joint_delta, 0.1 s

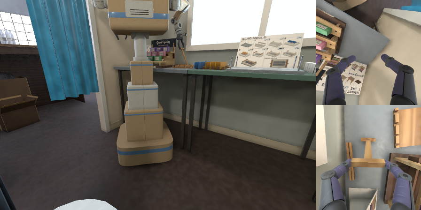R joints 110 36 -141 70 -73 24 -17, 405 -480 995, -18 -17 -97, -71 70 0, 75, tips 0 -47 146, 0 45 147. L joints 120 28 -108 122 -68 2 79, 396 172 1093, 30 -9 -95, 25 97 -1, 63, tips 0 40 146, 0 -39 146. Torso joints 591. Base. Camera -1249 48 897, 94 -14 -32, -15 -99 -1

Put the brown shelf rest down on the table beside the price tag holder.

R469519562495514468506485t500508499i500488499 L500500500500500500500501t500500500i500499500 B500500500
